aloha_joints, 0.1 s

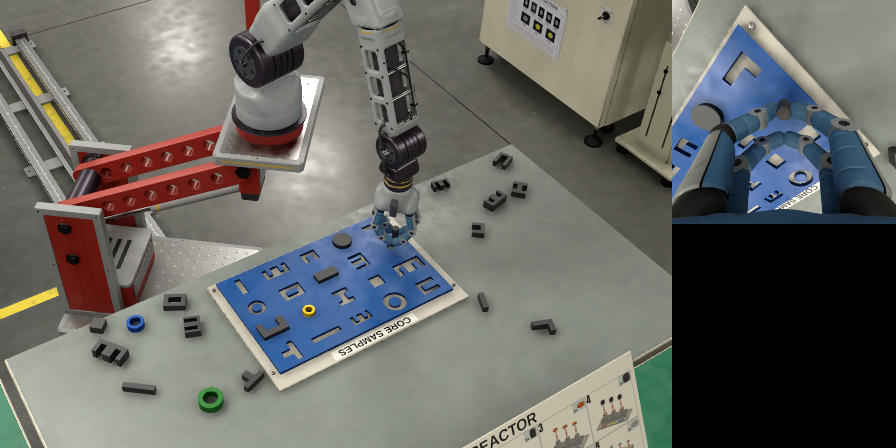R joints 40 33 130 2 18 -37, 597 -262 59, 0 1 -100, 100 -8 0, 10, tips 19 -13 146, 18 13 146, -18 5 143, -18 -6 143. Torso joints 421. Base. Camera 644 -1684 1443, -9 72 -69, 99 13 1
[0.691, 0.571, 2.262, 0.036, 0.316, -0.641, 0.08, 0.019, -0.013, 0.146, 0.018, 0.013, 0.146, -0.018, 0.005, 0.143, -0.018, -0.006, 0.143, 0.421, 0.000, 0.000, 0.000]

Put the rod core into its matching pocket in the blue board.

[0.718, 0.599, 2.256, 0.012, 0.293, -0.646, 0.00, 0.019, 0.002, 0.140, 0.018, -0.009, 0.136, -0.018, -0.007, 0.137, -0.018, 0.007, 0.137, 0.421, 0.000, 0.000, 0.001]
